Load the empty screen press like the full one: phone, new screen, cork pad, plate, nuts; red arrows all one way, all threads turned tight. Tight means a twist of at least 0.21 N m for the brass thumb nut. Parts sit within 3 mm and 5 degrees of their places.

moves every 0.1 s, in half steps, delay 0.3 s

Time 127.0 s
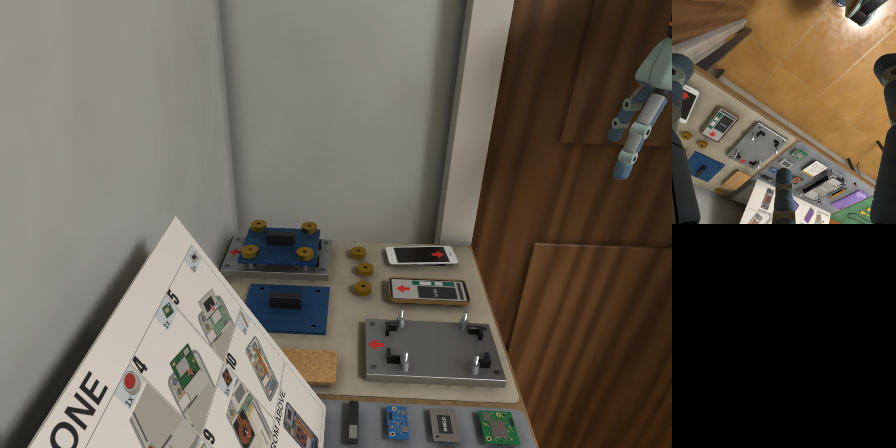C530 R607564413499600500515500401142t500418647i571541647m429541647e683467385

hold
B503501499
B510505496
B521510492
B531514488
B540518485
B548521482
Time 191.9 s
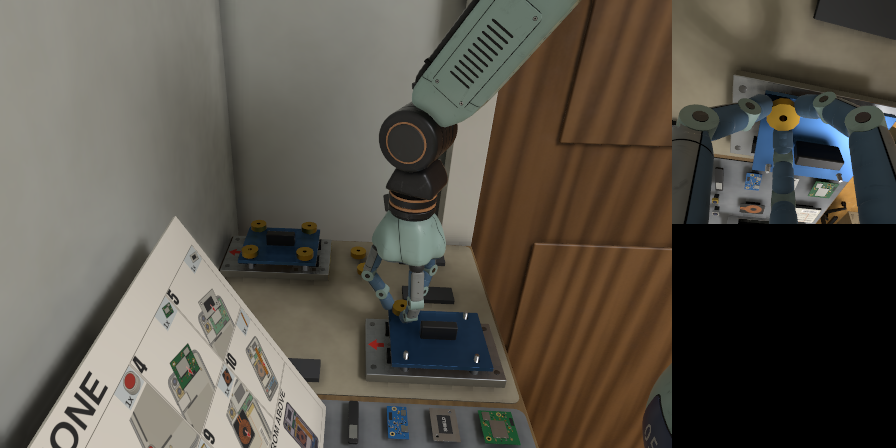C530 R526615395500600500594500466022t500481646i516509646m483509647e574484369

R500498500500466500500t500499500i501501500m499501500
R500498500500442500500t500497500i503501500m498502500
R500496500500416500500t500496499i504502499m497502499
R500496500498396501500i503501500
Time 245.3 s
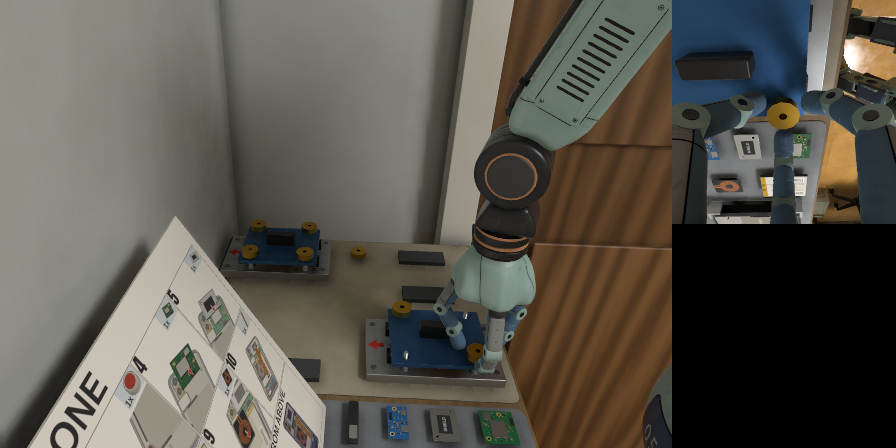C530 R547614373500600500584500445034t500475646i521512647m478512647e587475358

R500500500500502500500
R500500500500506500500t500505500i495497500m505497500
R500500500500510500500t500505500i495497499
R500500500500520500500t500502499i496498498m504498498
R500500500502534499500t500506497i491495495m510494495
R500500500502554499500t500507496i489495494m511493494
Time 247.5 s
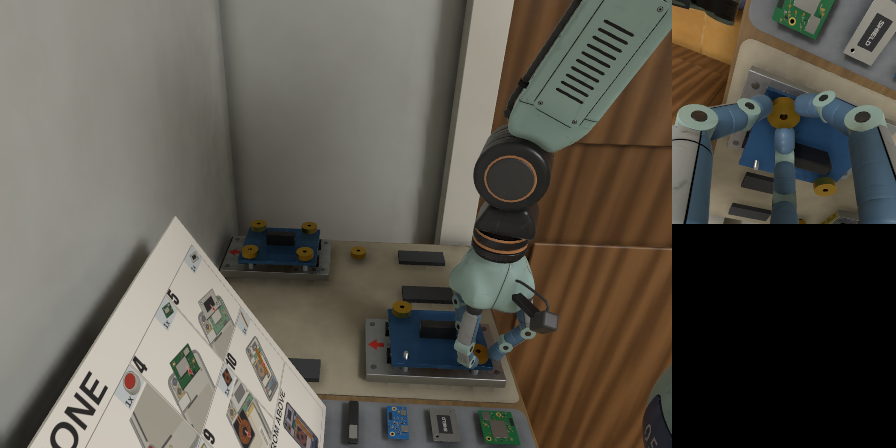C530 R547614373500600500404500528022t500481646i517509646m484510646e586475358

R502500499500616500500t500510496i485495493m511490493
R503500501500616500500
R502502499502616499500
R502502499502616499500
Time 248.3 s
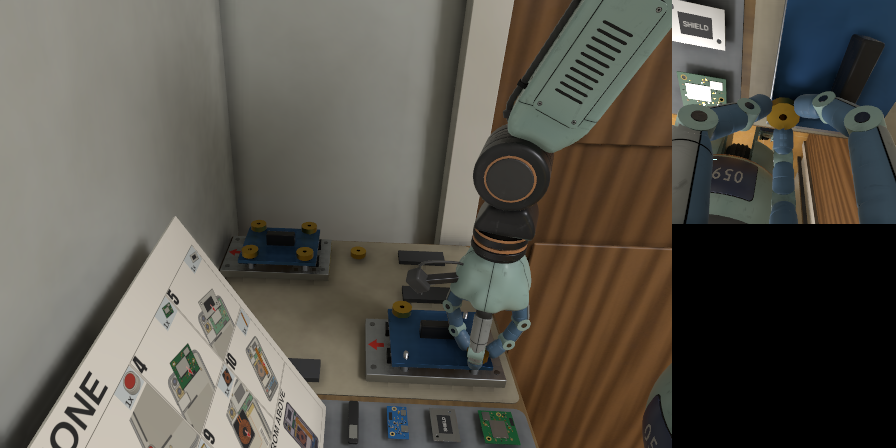C530 R547615373500600500547500588022t500480646i516509646m483509646e586475358

R500500500500616500500
R500500500500592500500
R499502498502542499500i487494494m514491493
hold
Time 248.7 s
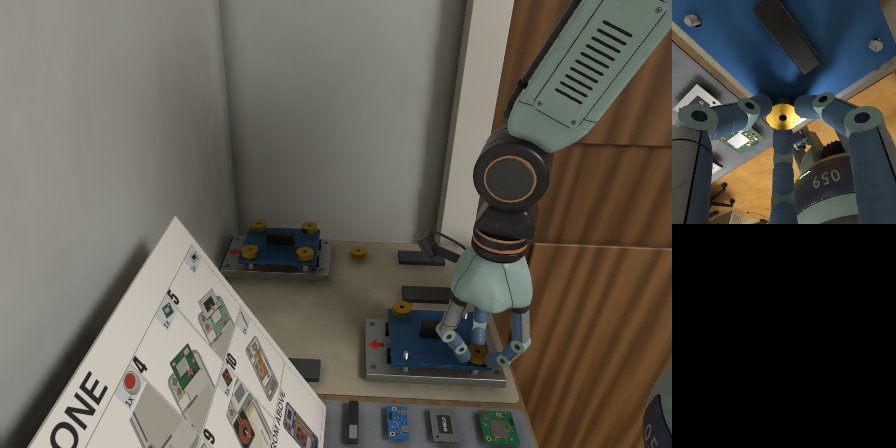C530 R547615373500600500598500521022t500481646i515509646m483509646e586475358

hold
R500500500500500500500
R500500500500496500500t500505498i493497497m507495497
R500502500500490500500t500501500i499500500m501500500
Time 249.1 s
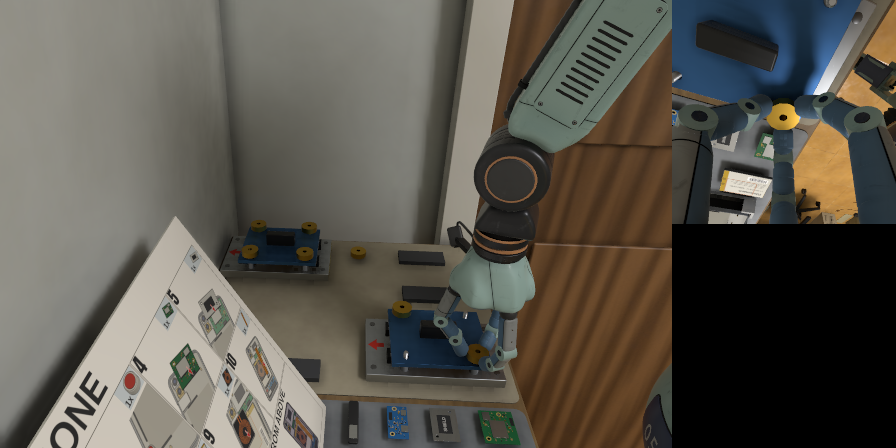C530 R547615373500600500598500479022t500481646i516509646m483509646e586475358

R500500500500476500500t500498500i502501500m498501500
R500498500498456501500t500496500i504502500m497502500
R500496500498430501500
R500494500500406500500
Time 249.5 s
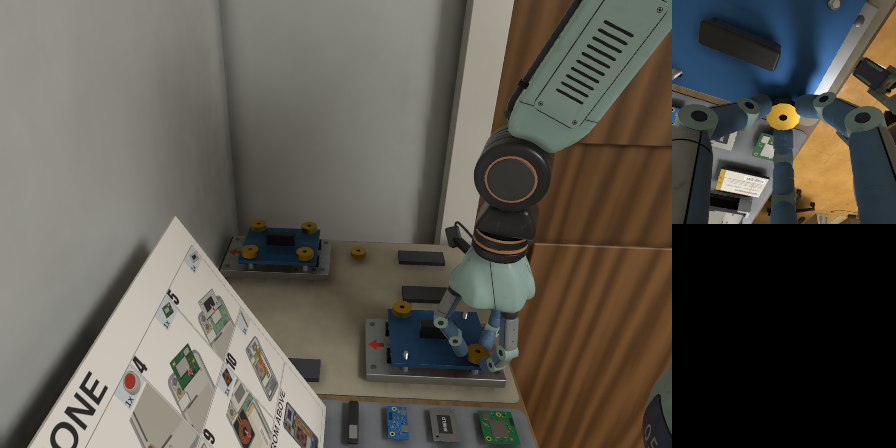C530 R547615373500600500599500484024t500480646i516510647m482510647e586475358

R500496500500390500500i502501500m498501500
R500498500498386501500t500499500i502501500m499501500
R500500500498388501500
R500500500500386500500
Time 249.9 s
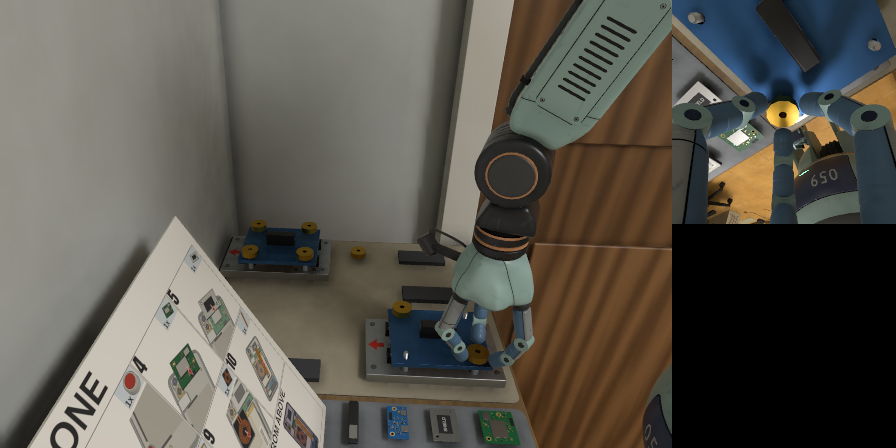C530 R547614373500600500590500543031t500476646i520512646m479511647e587475358

R500500500500386500500
R500500500498386501500
R500500500497388499500
R500500500500388500500
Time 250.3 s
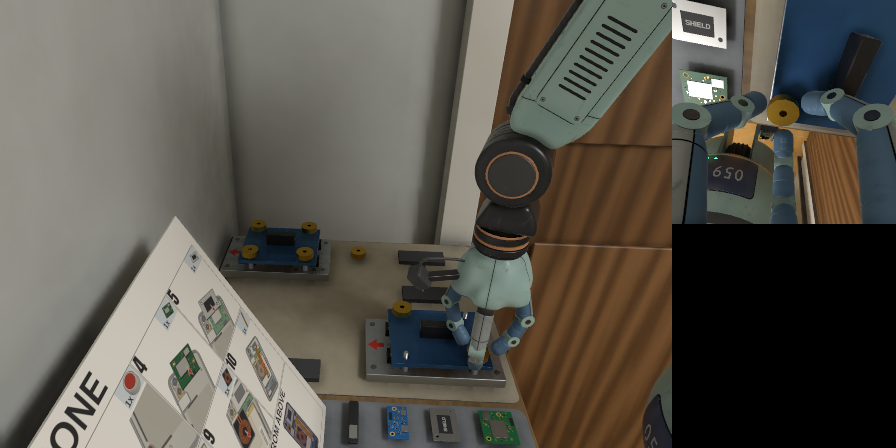C530 R547614373500600500526500597033t500476646i521513646m479512647e587475357

R500500500500386500500
R500500500498386501500
R500500500498386501500
R500500500500386500500
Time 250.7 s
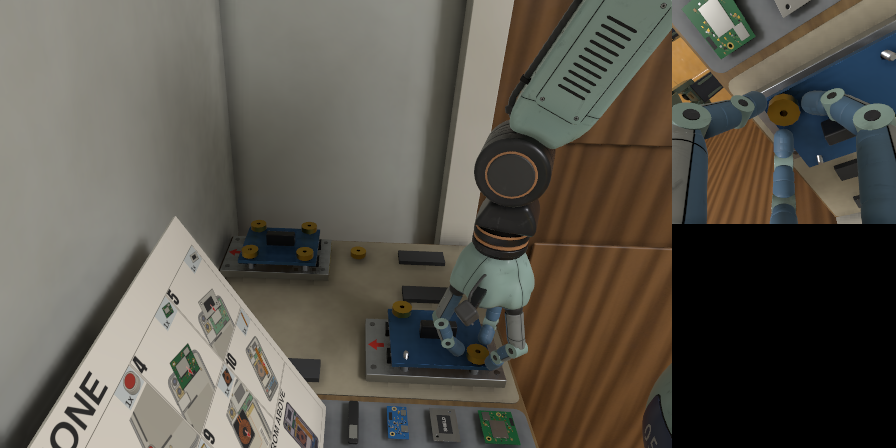C530 R547614373500600500444500583033t500475646i521513646m479512647e587475357

R500500500500386500500
R500500500500386500500
R500500500498386501500
R500500500497386499500
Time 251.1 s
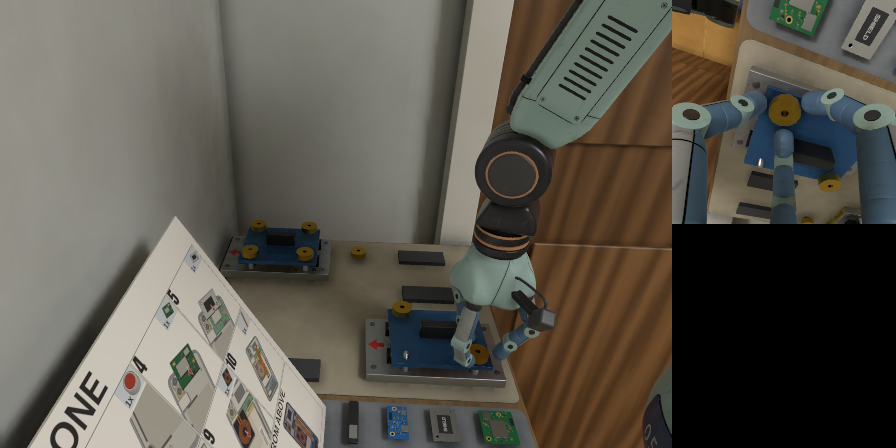C530 R547613373500600500401500511033t500475646i521513646m479512647e587475357

R500500500500388500500
R500500500500388500500
R500500500500388500500
R500500500498386501500
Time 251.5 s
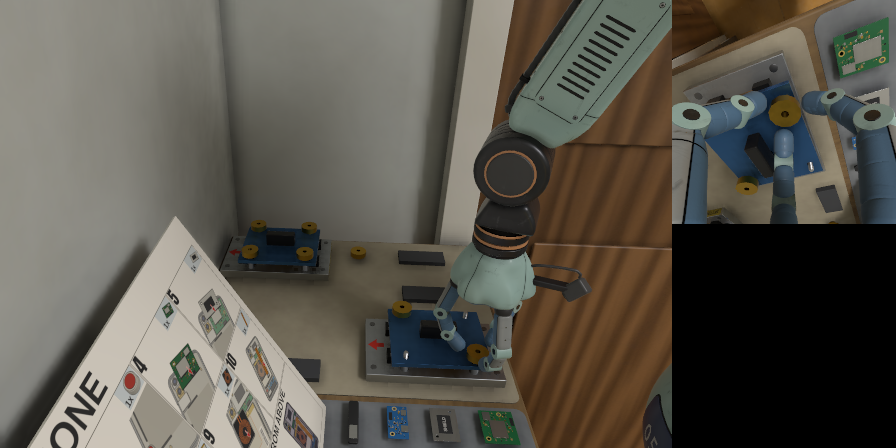C530 R547613373500600500428500431033t500475646i521513646m479512647e587475358

R500502500498386501500
R500504500500384500500
R500506500500386500500
R500506500498388501500
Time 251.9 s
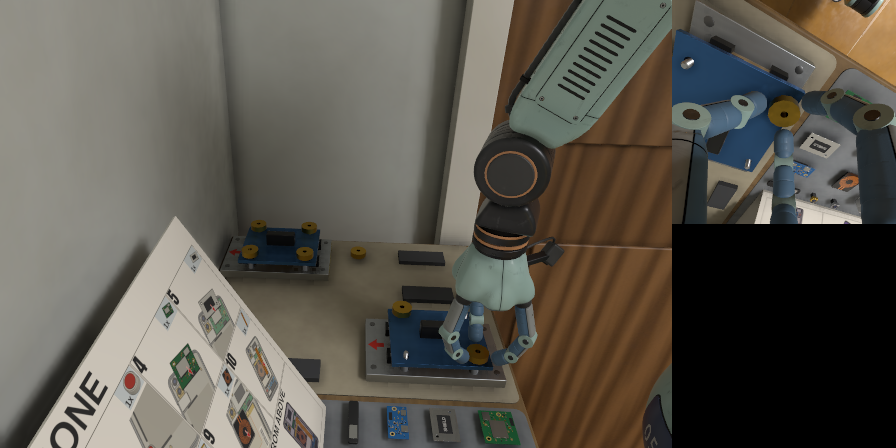C530 R547614373500600500505500400033t500475646i521513646m479512647e587475358

R500504500498412501500
R500500500500458500500
R500500500
hold
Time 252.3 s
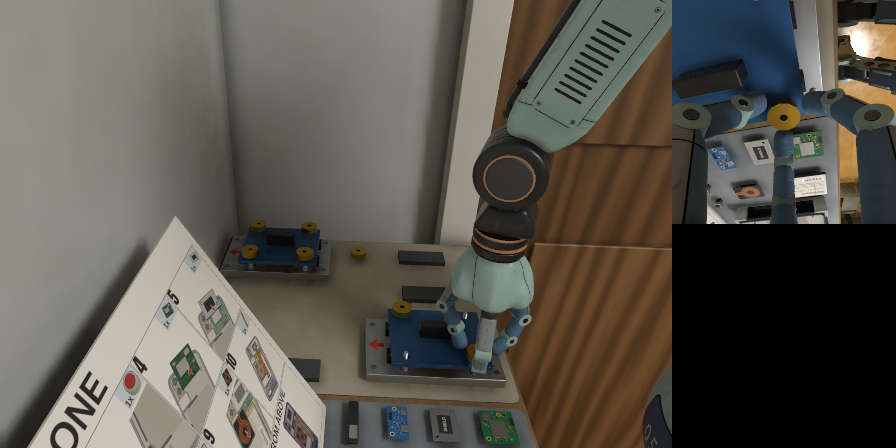C530 R547615373500600500578500437033t500475646i521513646m479512647e586475358

R500500500500500500500
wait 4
R500502500
hold
hold
hold
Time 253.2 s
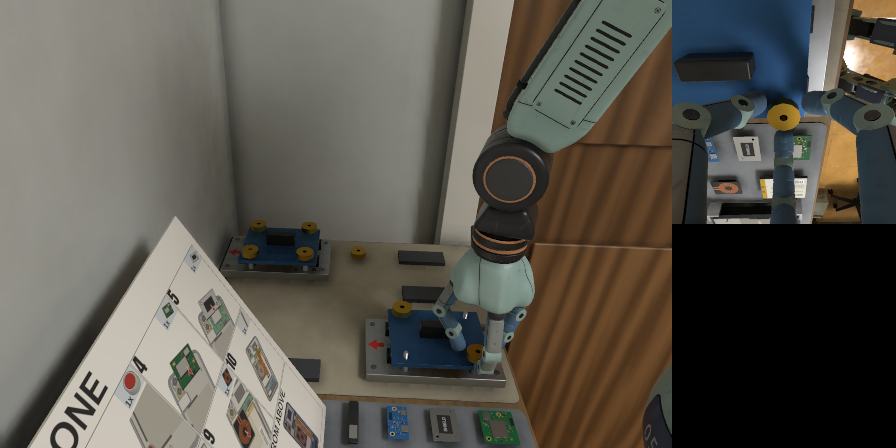C530 R547615373500600500584500446033t500475646i521513646m479512647e586475358

Rt500504500i496497500m505497499
R500500500500502500500
R500500500500508500500t500504500i496498500m505498500
R500500500501514502500t500504500i496498500m500501500
R500500500501526502500t500499500i498499500
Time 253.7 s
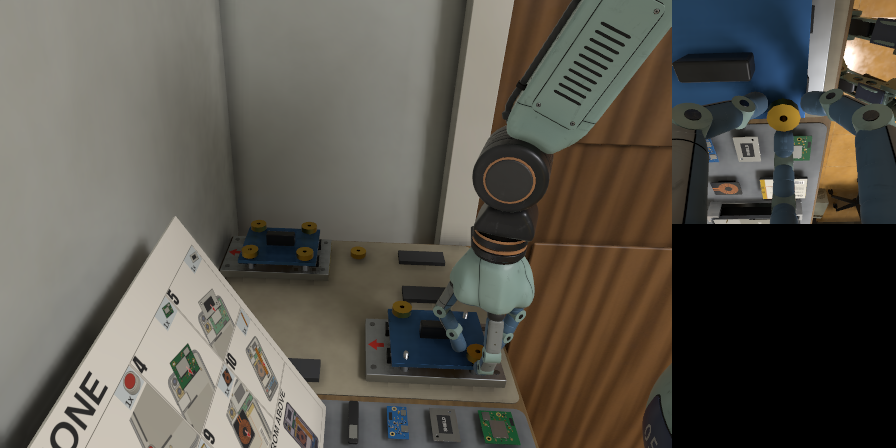C530 R547615373500600500584500445029t500478646i520511647m481511647e586476358

R500500500500544500500t500503498i495497497m506496497
R500500500500566500500t500507497i490495495m510493495
R500500500500586500500t500506498i492496496m509494496
R500500500500602500500t500506498i491496496m509494496
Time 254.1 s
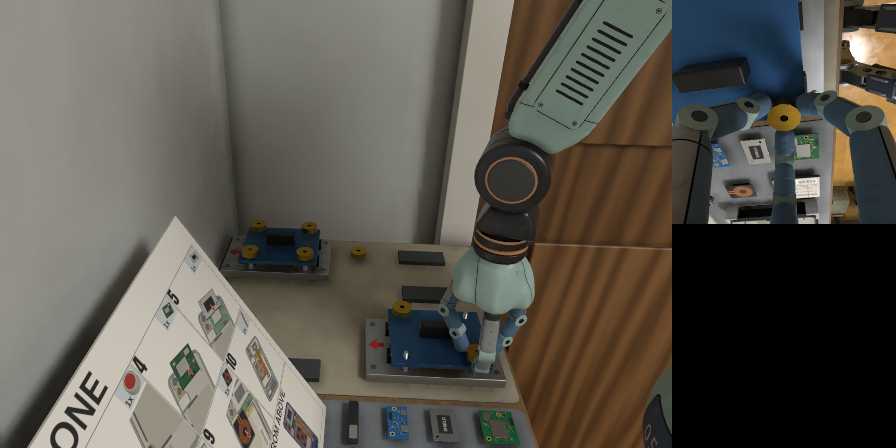C530 R547615373499600500574500432026t500479647i518510647m482511647e586475358

R500500500502612499500t500507497i489495495m510493495
R500500500502616499500t500508496i488494494m511492494
R500500500500614500500t500509496i486494493m512491493
R501500502500616500500
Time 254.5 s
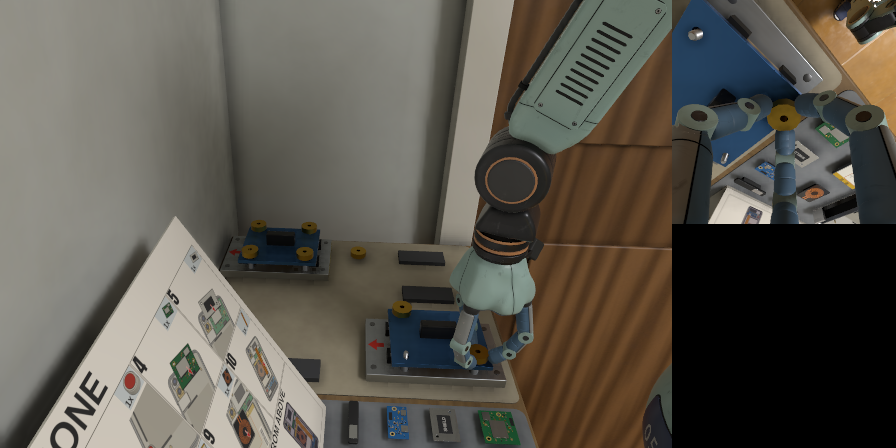C530 R547615373499600500513500401023t500481646i517509646m484511646e586475358

R501498502500618500500m512491494
R500498500500618500500
R500500500500616500500
R501500502500618500500
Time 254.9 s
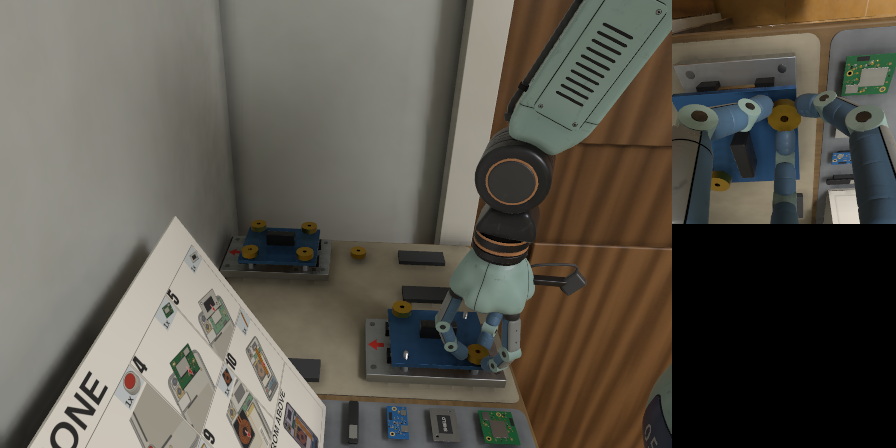C530 R547615373500600500432500427022t500481646i517509646m484511646e586475358

R501498502500616500500
R501498502500618500500
R501500502500618500500i485496493m508488494
R500500500500618500500
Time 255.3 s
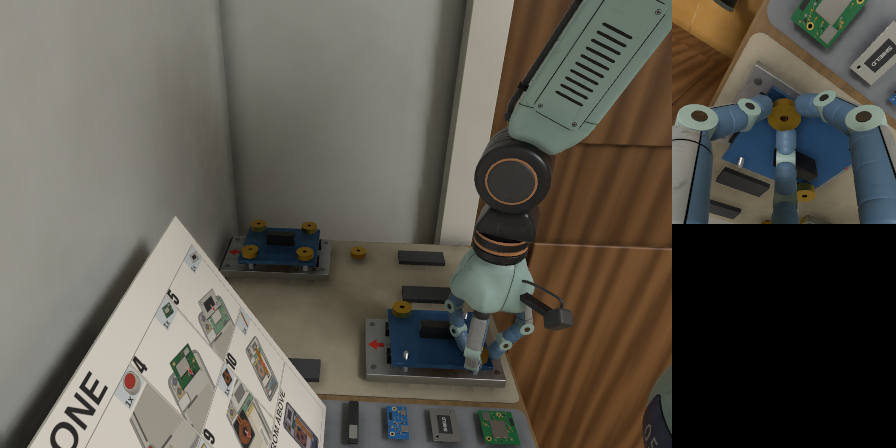C530 R547615373499600500400499506022t500481646i517508646m486513646e586476358

R500500500500616500500
R501498502500618500500
R501500502500618500500
R500500500500616500500
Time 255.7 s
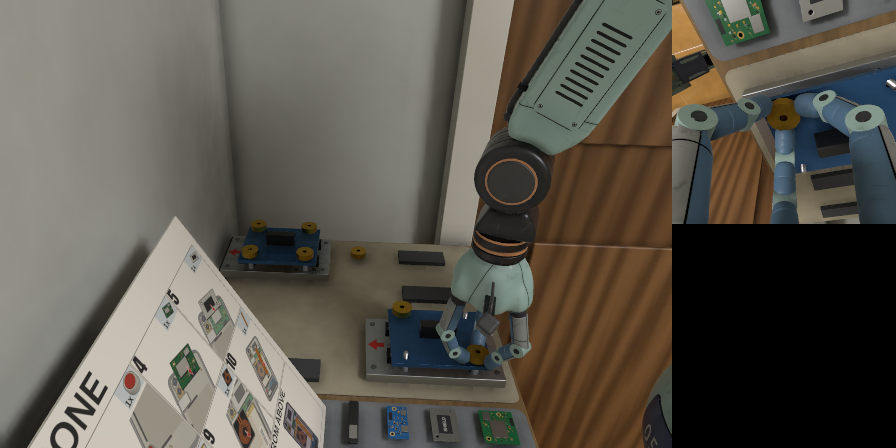C530 R547615373499600500441499581022t500481646i517509646m484510646e586476358

R502498499500616500500i487495494m511491494
R502498499500616500500
R500500500502618499500
R500500500502618499500i486500494m511489493
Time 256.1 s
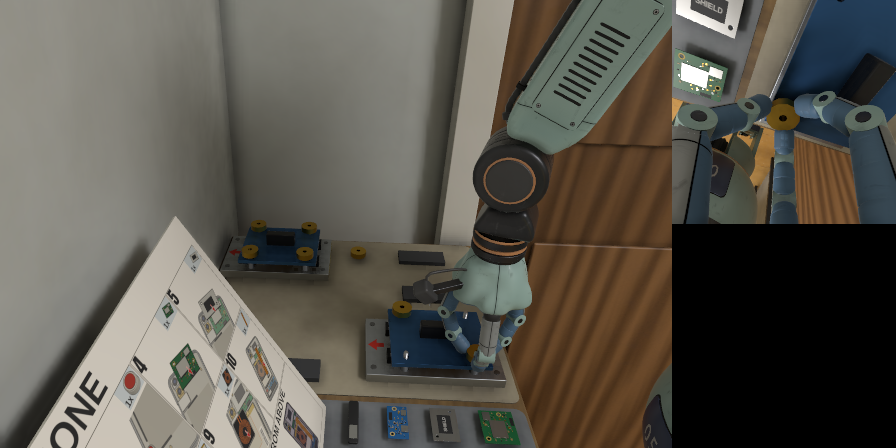C530 R547615373500600500526500597022t500480646i516509646m484510646e586476358

R500500500500616500500
R500500500500616500500
R500500500500610500500
R500500500500570500500
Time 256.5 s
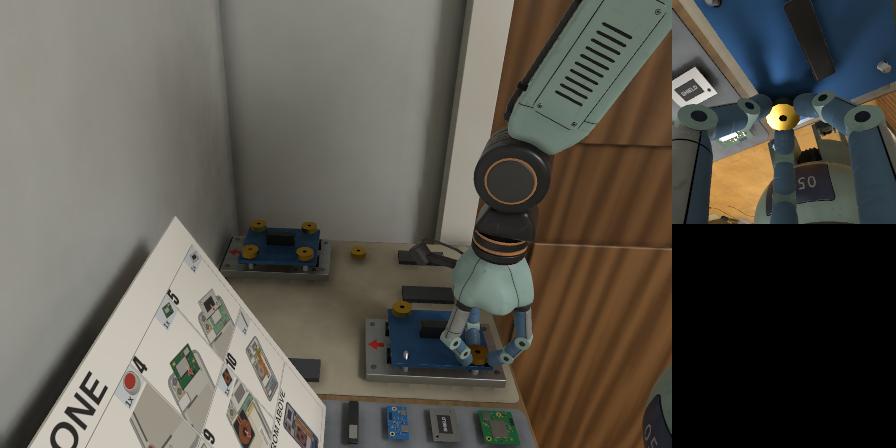C530 R547615373500600500591500541022t500481646i516508646m483510646e586476358

Ri488496495m513491493
Rt500508497i491497496m512493494
Rt500506497i493498497m510494495
Rt500505498i494498498m507495496
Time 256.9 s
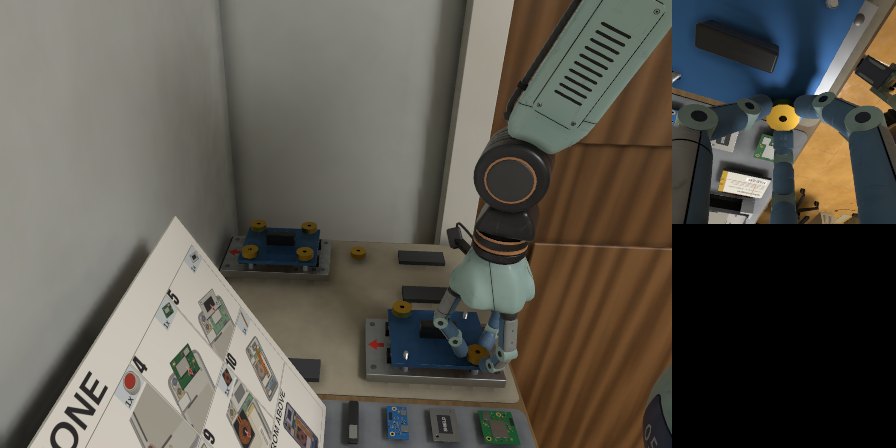C530 R547615373500600500598500479022t500481646i516509646m483509646e586476358

R500500500500494500500t500502499i498499499m502498499
R500498500500486500500t500499500i501500500m499500500
R500496500500466500500t500497500i502501500m498501500
R499494498500442500500t500496500i503502500m498502500
R500494500500418500500
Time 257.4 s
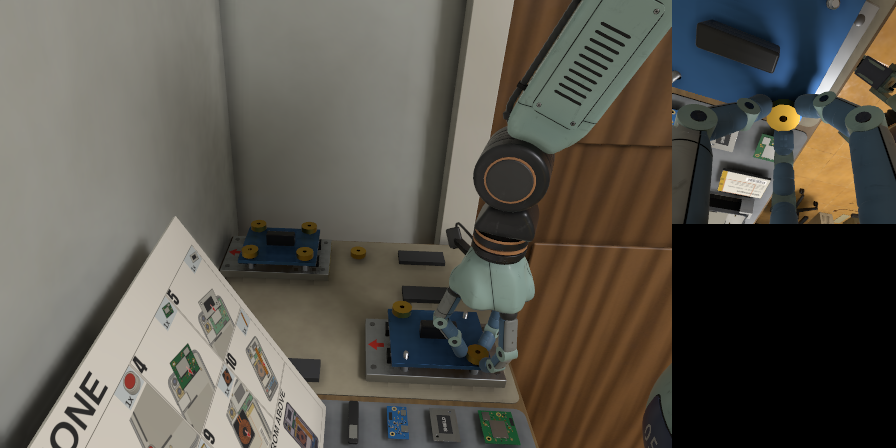C530 R547615373500600500598500482024t500480646i517509646m482510647e586476358

R500494500500398500500t500499500m499501500
R500496500498392501500i502501500m499501500
R500500500498392501500t500499500
R500500500500390500500
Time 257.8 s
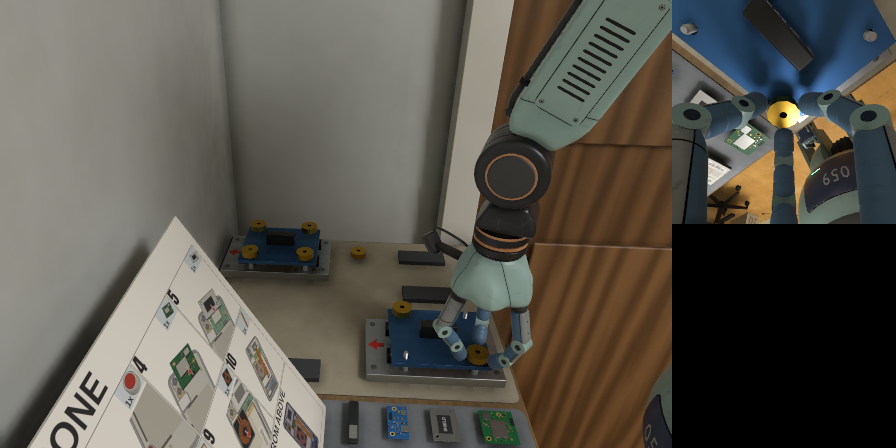C530 R547614373500600500595500532031t500476646i519511646m480512647e587475358

R500500500500390500500t500499501m499500500
R500500500500390500500
R500500500500388500500
R500500500498388501500
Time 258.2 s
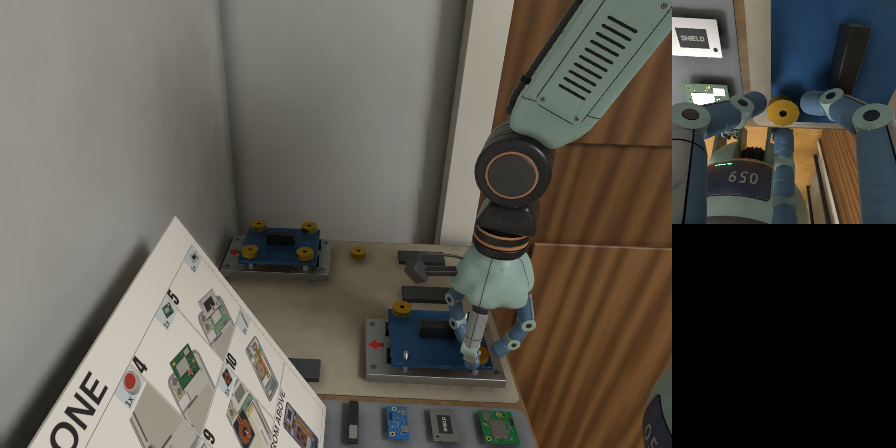C530 R547613373500600500540500592033t500475646i521512646m479512647e587475357

R500500500497388499500
R500500500500390500500
R500500500500390500500
R502500499500392500500
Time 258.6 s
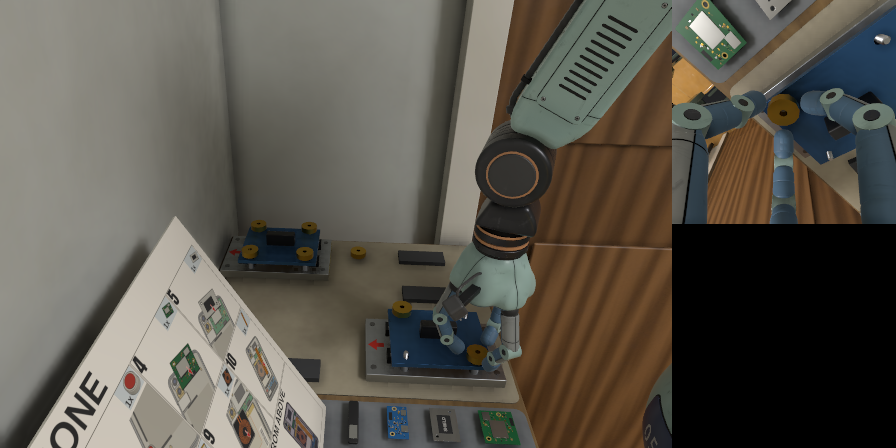C530 R547614373499600500458500591033t500475647i521512646m478512647e587475357

R500500500500390500500
R500500500500390500500
R500500500497390499500
R500500500497390499500
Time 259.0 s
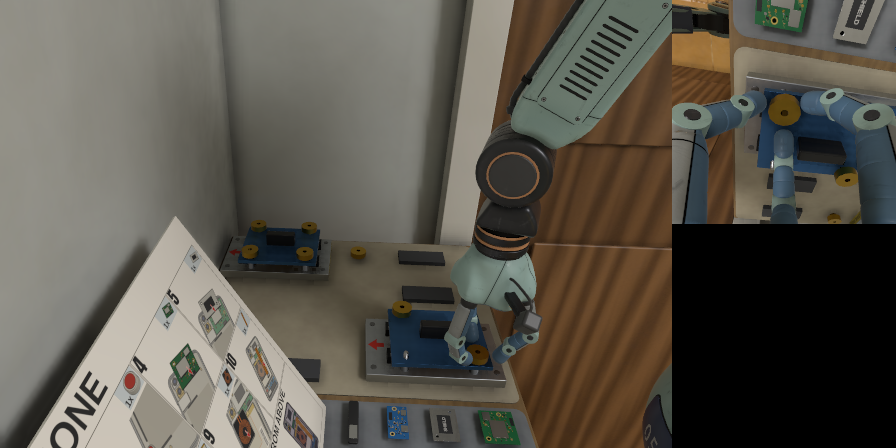C530 R547614373500600500404499529033t500475647i521512646m478512647e587475357

R500500500500390500500
R500500500501390502500
R500500500500390500500
R500500500500388500500
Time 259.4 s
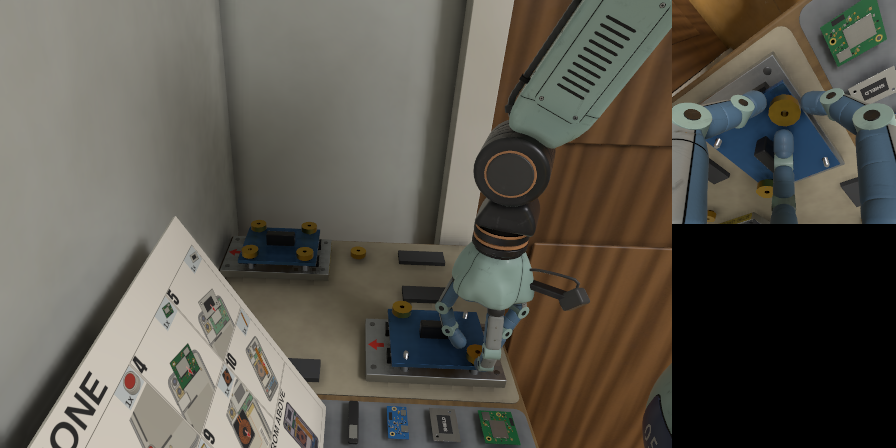C530 R547614373500600500415500448033t500475647i521512646m478512647e587475358

R500500500500390500500
R500504500500390500500
R500506500498390501500
R500506500498388501500
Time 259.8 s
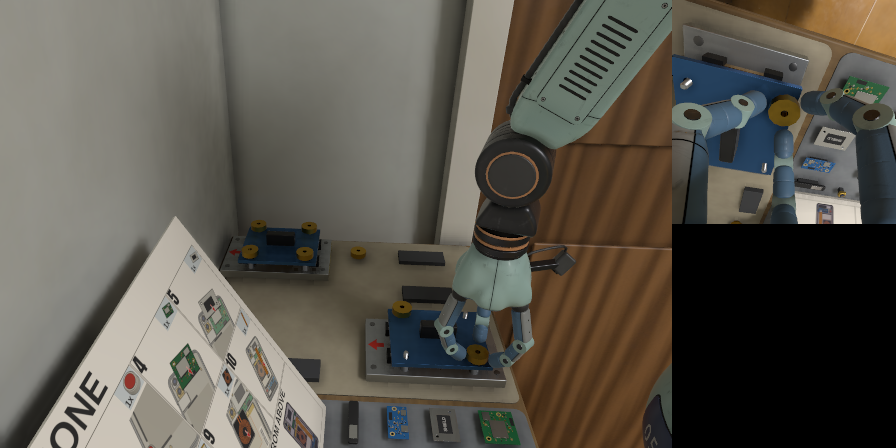C530 R547614373500600500482500402033t500475647i521512646m478512647e587475357

R500506500500396500500
R500504500500436500500
R500502500500478500500
hold
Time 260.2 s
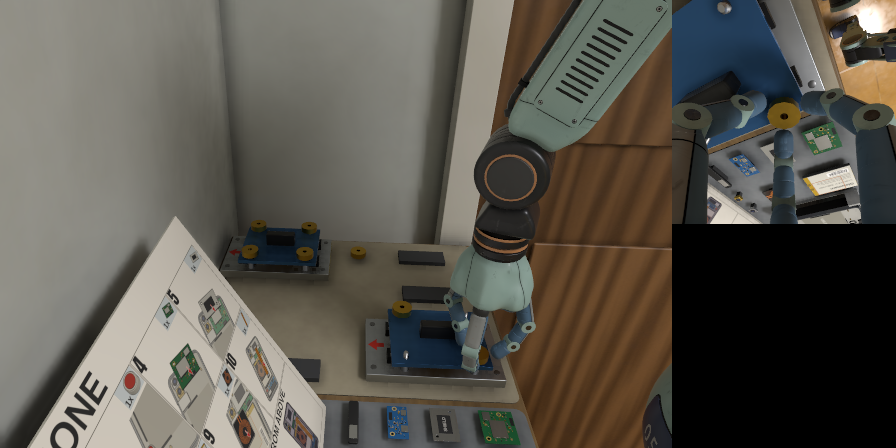C530 R547615373500600500560500420033t500475647i521512646m478512647e586475358

hold
Rt500506500i496498501m505498500
R500498500500502500500
R500500500500508500500t500506500i496498500m505497500
R500500500500514500500t500501500i495497500m505497500
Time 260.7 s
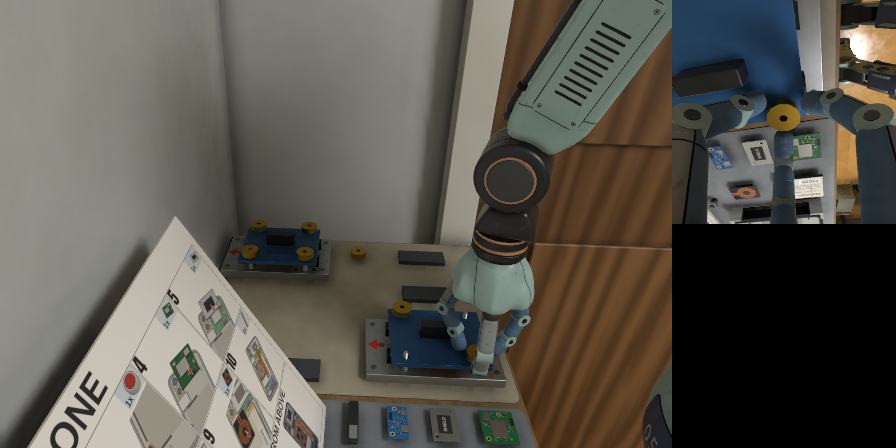C530 R547615373500600500574500433033t500475647i521512646m478512647e586476358

R500500500500528500500i494497499m500499499
R500500500500544500500t500506497i494497497m505496497
R500500500502566499500t500510496i490495495m510493495
R500500500502584499500t500510496i490495495m511493495
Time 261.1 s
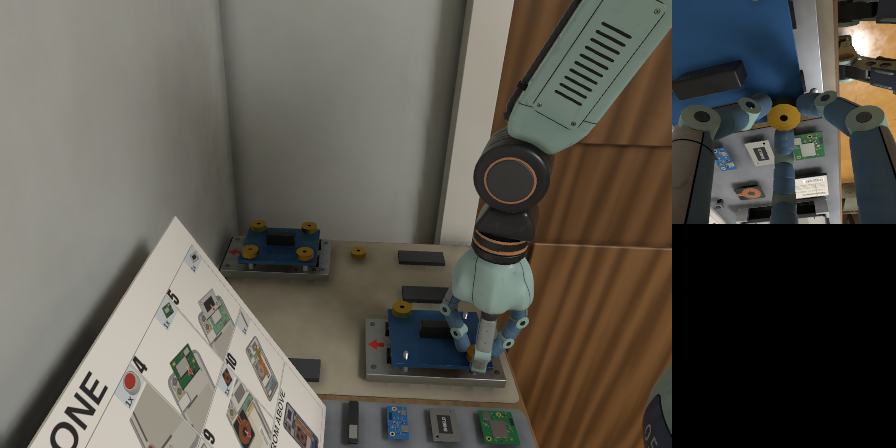C530 R547615373500600500570500429025t500480647i518510647m482511647e586475358

R500500500500592500500t500510496i489495494
R500500500500592500500t500511496i488494494m512492494
R500500500500592500500t500512495i487493493m513491493
R500500500500592500500i486493493m514490493
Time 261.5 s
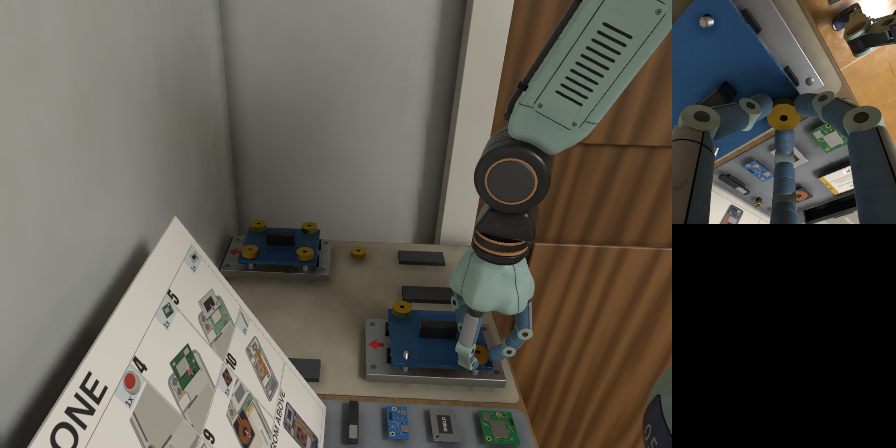C530 R547615373500600500529500404022t500481647i517509647m483510647e586475358

R500500500502590499500
R500498500502590499500
R500498500500592500500
R500500500500586500500
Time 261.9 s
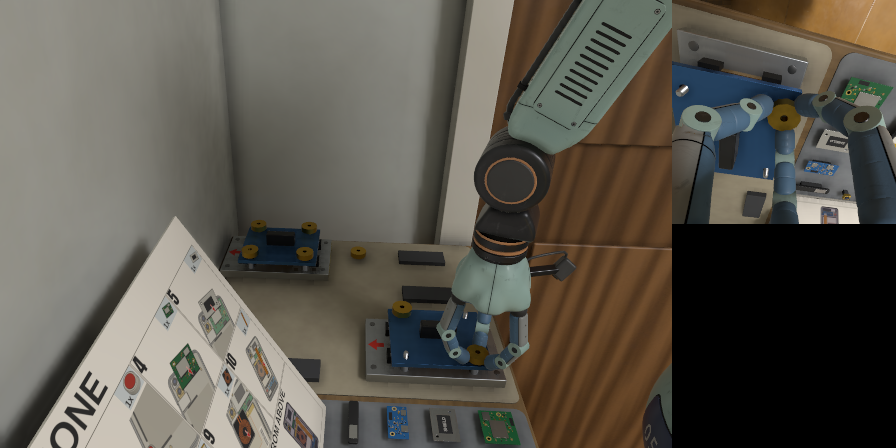C530 R547615373500600500460500408022t500482647i516509647m483511647e586476358

R500500500500552500500
R501498502500518500500t500510496i488494494m511491494
Rt500508497i490495495m509492495
R500500500t500508496i489495494m509491494
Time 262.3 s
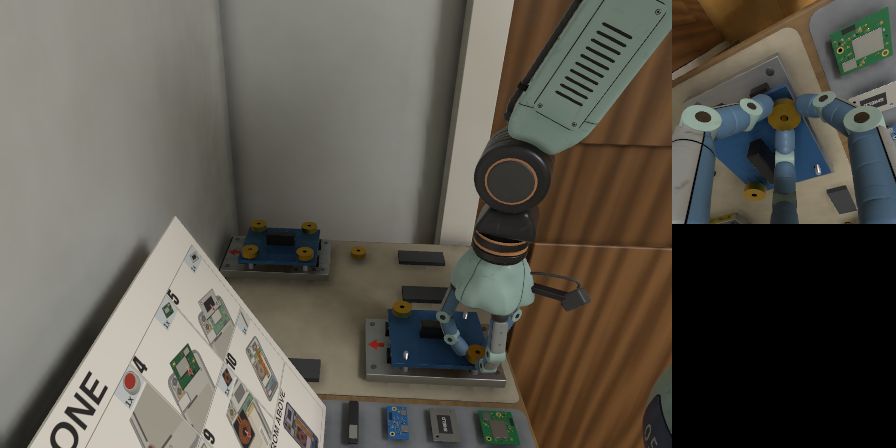C530 R547615373500600500412500453022t500482647i516509647m484510647e586476358

R500500500500498500500t500507497i491496496m508493496
R500500500500494500500t500503499i497499499m503498499
R501498502500486500500t500499500i501500500m499501500
R501496502500464500500t500497500i503501500m498502500
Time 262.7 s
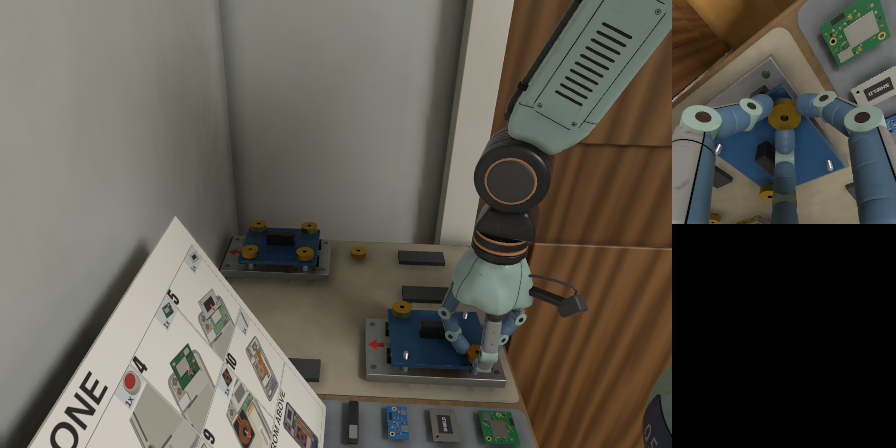C530 R547615373500600500408500461022t500481647i517509647m483510647e586476358

R500494500500442500500t500495500i504502500m496503500
R500494500500414500500t500495500i504502500m496502500
R500494500498394501500
R500500500498384501500i501501500m499500500
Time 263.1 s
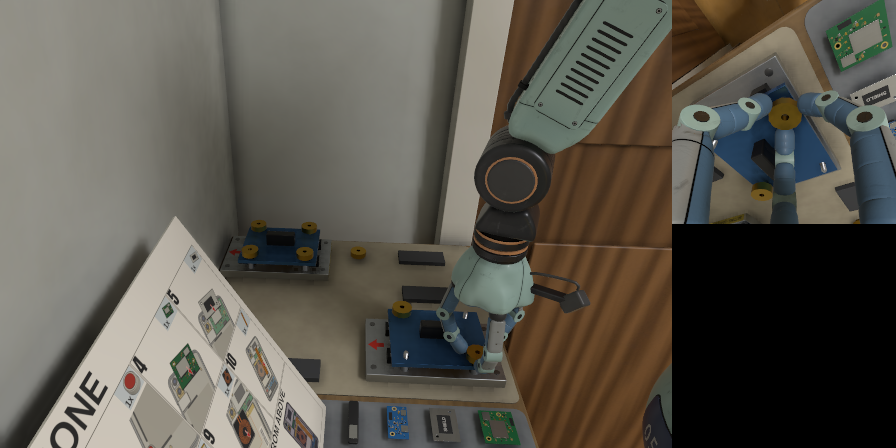C530 R547615373500600500415500448026t500480647i519511647m482511647e586475358

R500506500500384500500
R500508500500382500500
R500508500500390500500
R500506500500432500500
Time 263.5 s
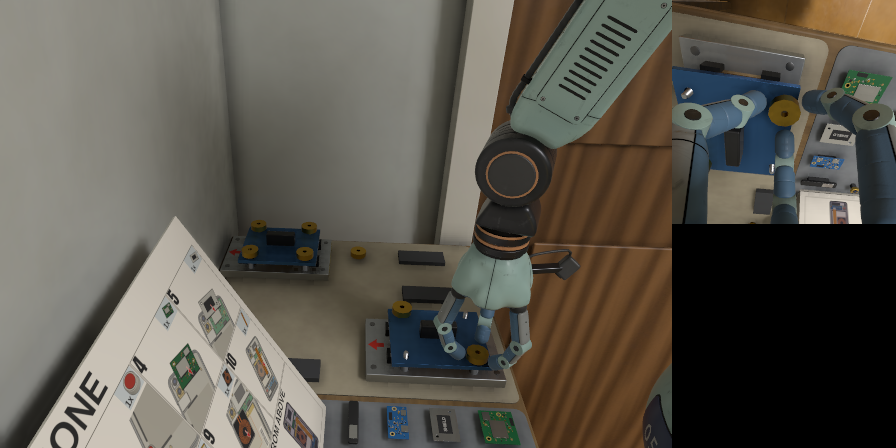C530 R547614373499600500472500404035t500475647i522513647m478513647e587475358

R500502500500476500500
hold
R500498500500500500500
Rt500506500i495497500m505496500
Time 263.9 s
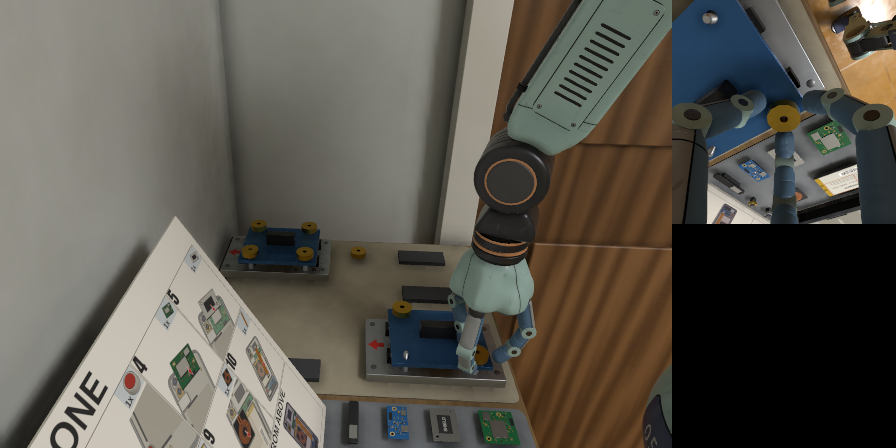C530 R547615373500600500545500410035t500475647i522513647m478513647e585476358

R500500500
Rt500506499i494497499m505497499
Rt500506499i494497499
Rt500502499i498499499
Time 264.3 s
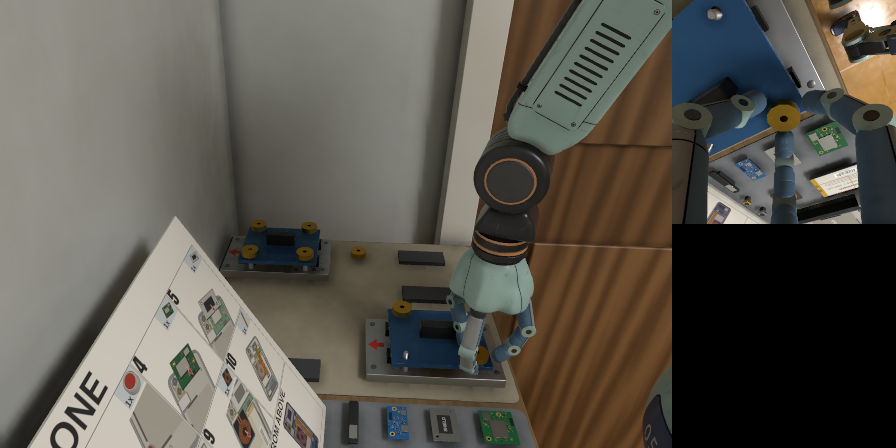C530 R547615373500600500546500411032t500476647i521512647m479512647e586476358

Rt500511495i487492493m514492493
Rt500520489i476486484m525485484
Rt500519490
R500500500500502500500m524486485
R500498500500516500500i478487486
R500498500500534500500
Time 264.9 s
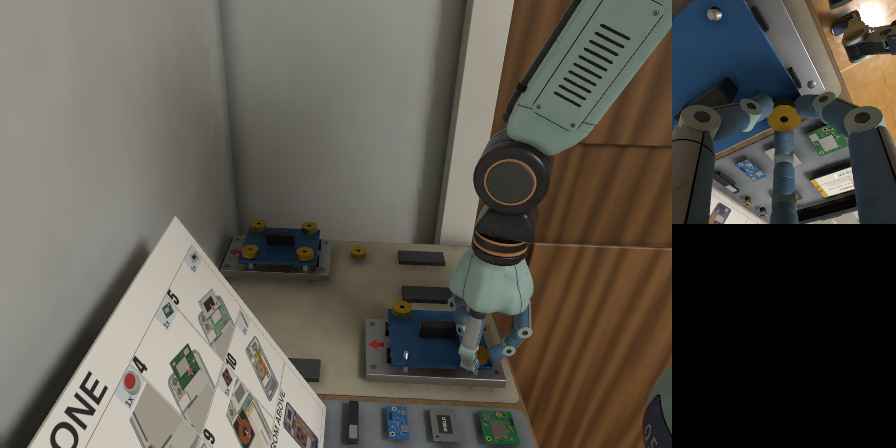C530 R547615373500600500546500411021t500482646i516509646m483510646e586476358

R500500500500552500500
R500498500500566500500
R502498499502580499500
R502500499502584499500
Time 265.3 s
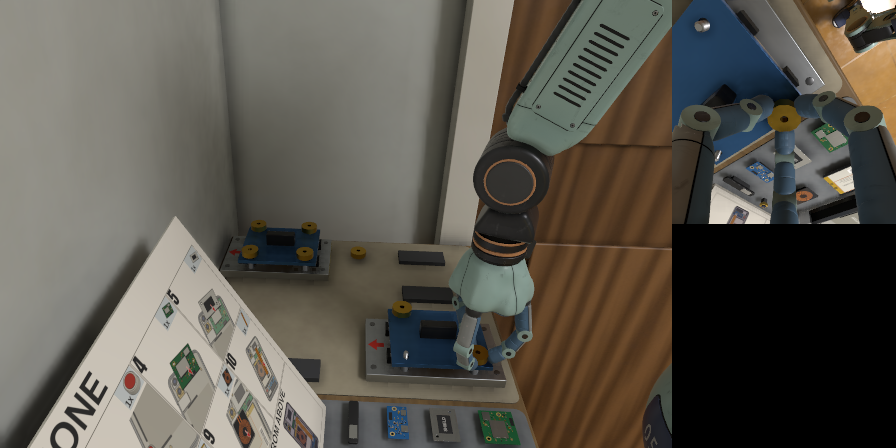C530 R547616373500600500529500404021t500482646i516509646m484510646e585476358

R500498500500578500500i476488486m522485486
R500498500500568500500
R500498500500558500500
R500498500500548500500t500520490i474488484m523483484
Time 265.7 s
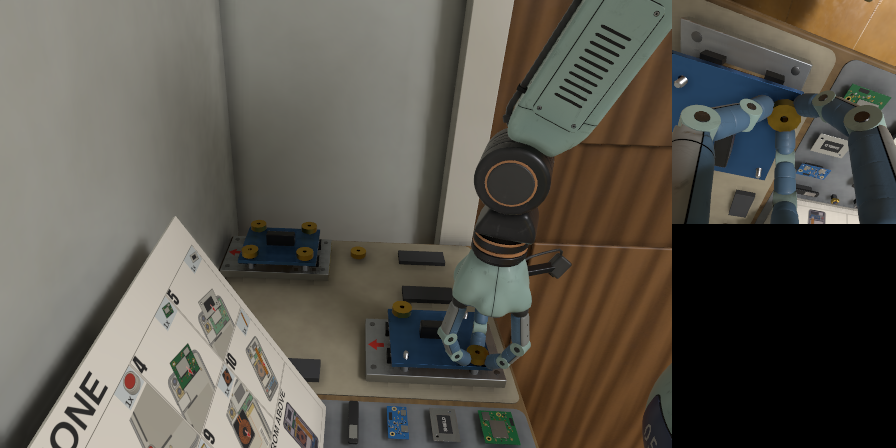C530 R547616373500600500471500404021t500482646i516508646m484511646e585476358

R502498499500542500500t500522488i471487481m525481482
R502498499500534500500t500524486i468486478m527479479
R500498500500530500500t500525485i467486476m528478477
R500498500500528500500
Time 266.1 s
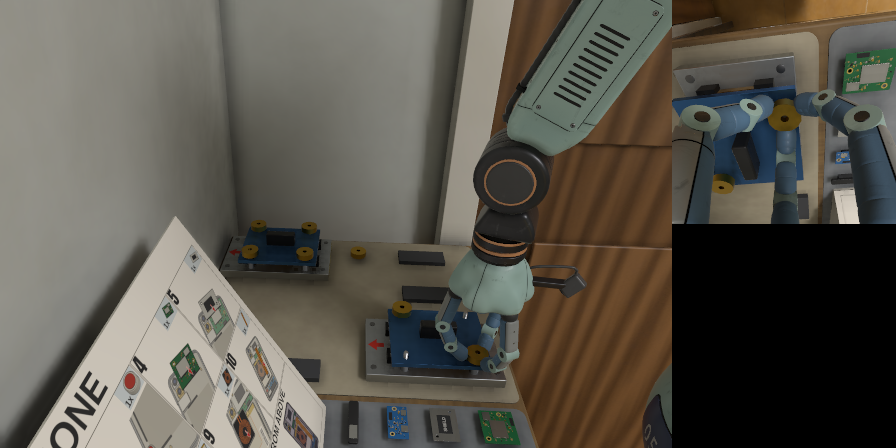C530 R547615373500600500435500424021t500482646i517508646m485511646e585476358

R502498499500526500500i466486476
R502498499500524500500
R500498500500522500500
R500498500500522500500i466487476m527476477
